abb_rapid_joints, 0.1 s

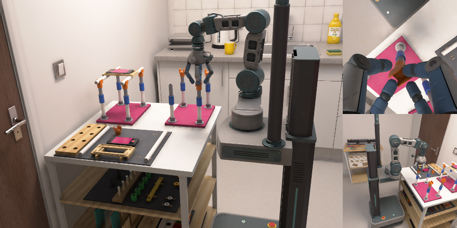R joints 89 -79 -13 117 1 75 -16, 322 -214 1051, 0 0 -100, 100 9 0, 43, tips 0 -32 157, 20 0 153, 0 30 158, -20 0 154. Torso joints 574. Base. Camera -64 1465 1578, 28 -88 -38, -96 -29 -6
MoveAbsJ [88.8,-78.5,-13.0,117.5,0.5,75.4,-16.1], vmax, fine, tool0;
g_MoveTo 43.1;
Set_thumb [0.0,-31.8,156.9];
Set_index [20.4,0.0,153.4];
Set_middle [0.0,30.3,157.5];
Set_ring [-19.7,0.0,153.5];
Set_torso [574.2];
Set_base [0.0,0.0,0.0];

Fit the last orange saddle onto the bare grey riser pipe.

MoveAbsJ [87.0,-80.5,-15.8,116.0,7.1,77.3,-17.9], vmax, fine, tool0;
g_MoveTo 46.8;
Set_thumb [0.0,-32.8,157.5];
Set_index [31.3,0.0,156.3];
Set_middle [0.0,33.0,157.5];
Set_ring [-31.5,0.0,156.9];
